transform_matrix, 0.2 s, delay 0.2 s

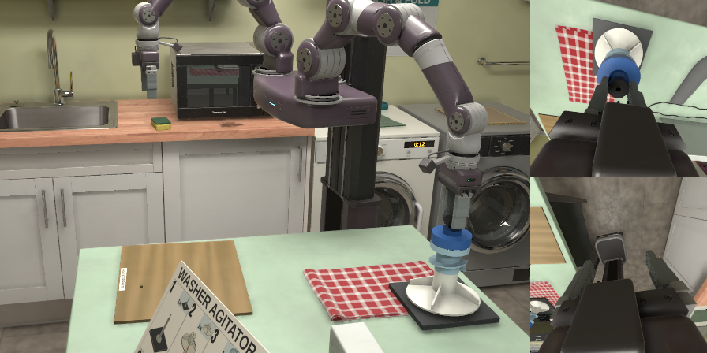R 459 -166 356, 0 -1 -100, 0 -100 1, 94. L -70 652 219, 1 0 -100, 12 99 0, 37. Base. Camera 734 1714 761, -31 -89 -34, -95 32 2
right matrix: 1.000 0.000 0.003 0.459 0.000 -1.000 -0.005 -0.166 0.003 0.005 -1.000 0.356; gripper: 0.094
left matrix: -0.993 0.121 0.008 -0.070 0.121 0.993 0.002 0.652 -0.007 0.003 -1.000 0.219; gripper: 0.037
base: 0.000 0.000 0.000

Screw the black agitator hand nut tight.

right matrix: 1.000 0.000 0.003 0.458 0.000 -1.000 -0.004 -0.166 0.003 0.004 -1.000 0.357
left matrix: -0.494 0.869 -0.003 -0.071 0.869 0.494 0.006 0.652 0.007 0.000 -1.000 0.219; gripper: 0.000
